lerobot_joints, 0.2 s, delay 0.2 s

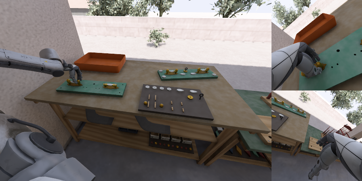R joints 15 136 -14 127 109 -36 36, 501 -450 255, 0 0 -100, 100 0 0, 104, tips 9 -10 133, 25 112 135, 7 113 135, -11 113 131. L joints 21 118 -54 107 75 -24 53, 482 712 63, 0 0 -100, -91 -42 0, 24, tips 15 -30 134, 25 -71 136, 6 -70 135, -11 -43 71. Torso joints 572. Base. Head 29 39. Camera 127 43 482, 68 38 -63, 49 -87 0
{"right_j1.pos": 15.4, "right_j2.pos": 136.1, "right_j3.pos": -13.7, "right_j4.pos": 126.9, "right_j5.pos": 109.3, "right_j6.pos": -36.5, "right_j7.pos": 35.6, "right_grip.pos": 100, "right_thumb_x.pos": 8.8, "right_thumb_y.pos": -10.0, "right_thumb_z.pos": 133.1, "right_index_x.pos": 24.9, "right_index_y.pos": 112.2, "right_index_z.pos": 134.9, "right_middle_x.pos": 6.5, "right_middle_y.pos": 112.7, "right_middle_z.pos": 135.3, "right_ring_x.pos": -11.4, "right_ring_y.pos": 113.1, "right_ring_z.pos": 131.3, "left_j1.pos": 20.9, "left_j2.pos": 117.6, "left_j3.pos": -54.2, "left_j4.pos": 107.1, "left_j5.pos": 74.7, "left_j6.pos": -23.9, "left_j7.pos": 52.9, "left_grip.pos": 23, "left_thumb_x.pos": 15.2, "left_thumb_y.pos": -30.1, "left_thumb_z.pos": 134.0, "left_index_x.pos": 25.4, "left_index_y.pos": -70.6, "left_index_z.pos": 135.6, "left_middle_x.pos": 6.5, "left_middle_y.pos": -70.2, "left_middle_z.pos": 135.2, "left_ring_x.pos": -10.7, "left_ring_y.pos": -43.4, "left_ring_z.pos": 70.8, "t1.pos": 571.8, "forward.pos": 0.0, "left.pos": 0.0, "turn_left.pos": 0.0, "pan.pos": 29.4, "tilt.pos": 38.6}

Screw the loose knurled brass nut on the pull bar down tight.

{"right_j1.pos": 15.5, "right_j2.pos": 136.1, "right_j3.pos": -13.7, "right_j4.pos": 126.9, "right_j5.pos": 109.3, "right_j6.pos": -36.5, "right_j7.pos": 35.6, "right_grip.pos": 100, "right_thumb_x.pos": 8.8, "right_thumb_y.pos": -9.9, "right_thumb_z.pos": 133.1, "right_index_x.pos": 24.9, "right_index_y.pos": 112.2, "right_index_z.pos": 134.9, "right_middle_x.pos": 6.5, "right_middle_y.pos": 112.7, "right_middle_z.pos": 135.4, "right_ring_x.pos": -11.4, "right_ring_y.pos": 113.1, "right_ring_z.pos": 131.4, "left_j1.pos": 20.9, "left_j2.pos": 117.6, "left_j3.pos": -54.3, "left_j4.pos": 107.1, "left_j5.pos": 74.3, "left_j6.pos": -23.9, "left_j7.pos": 53.2, "left_grip.pos": 17, "left_thumb_x.pos": 15.7, "left_thumb_y.pos": -33.6, "left_thumb_z.pos": 134.0, "left_index_x.pos": 25.5, "left_index_y.pos": -65.7, "left_index_z.pos": 135.6, "left_middle_x.pos": 6.5, "left_middle_y.pos": -66.2, "left_middle_z.pos": 135.2, "left_ring_x.pos": -10.7, "left_ring_y.pos": -43.3, "left_ring_z.pos": 70.9, "t1.pos": 571.8, "forward.pos": 0.0, "left.pos": 0.1, "turn_left.pos": 0.0, "pan.pos": 29.3, "tilt.pos": 38.7}
